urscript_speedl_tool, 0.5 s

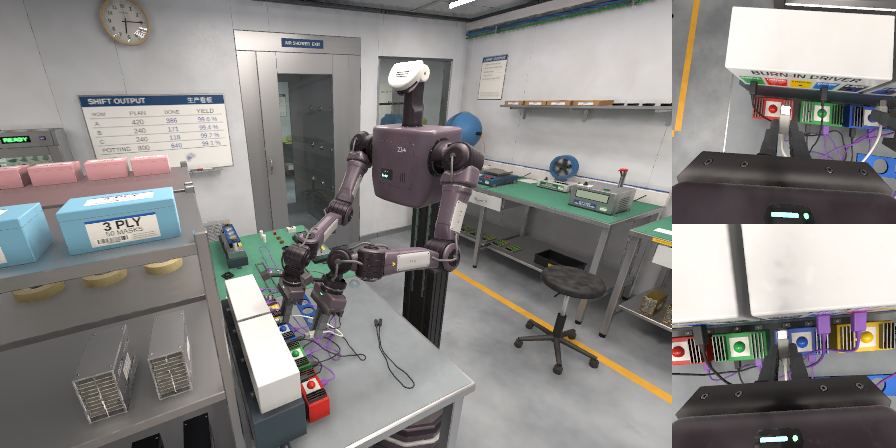R -177 649 852, -24 96 -11, -44 -1 90, 14. L -64 585 703, -34 91 -24, -45 7 89, 14. Base. Camera 790, -1 36 93, 100 2 0

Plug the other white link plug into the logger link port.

speedl(in_tool([0.001, 0.000, 0.000, 0.00, 0.00, 0.00]), a=5) # right
rq_move(255) # right
speedl(in_tool([0.001, 0.000, 0.002, 0.00, 0.00, 0.00]), a=5) # left
rq_move(255) # left
set_base([0.000, 0.000, 0.000])
